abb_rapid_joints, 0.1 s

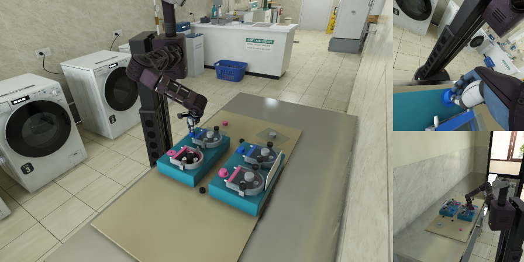R joints 43 105 -74 108 127 -74 -123, 211 -394 99, 0 -1 -100, -39 92 -1, 4, tips 13 31 104, 20 47 105, 5 48 105, -8 34 55, -18 33 50. Torso joints 741. Base. Camera 399 -1299 691, -15 82 -55, 99 15 -5
MoveAbsJ [42.6,105.0,-74.3,108.4,127.3,-74.2,-123.3], vmax, fine, tool0;
g_MoveTo 4.0;
Set_thumb [13.1,30.7,103.8];
Set_index [19.9,46.9,104.5];
Set_middle [4.8,47.7,104.6];
Set_ring [-8.2,33.7,55.3];
Set_little [-18.0,33.1,49.8];
Set_torso [741.0];
Set_base [0.0,0.0,0.0];

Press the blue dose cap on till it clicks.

MoveAbsJ [42.1,103.6,-75.6,106.8,127.3,-73.5,-124.8], vmax, fine, tool0;
g_MoveTo 0.0;
Set_thumb [14.1,46.7,97.8];
Set_index [17.9,39.9,102.5];
Set_middle [4.9,40.7,101.6];
Set_ring [-8.2,33.7,52.3];
Set_little [-17.2,33.1,48.0];
Set_torso [739.4];
Set_base [0.0,-0.1,0.0];
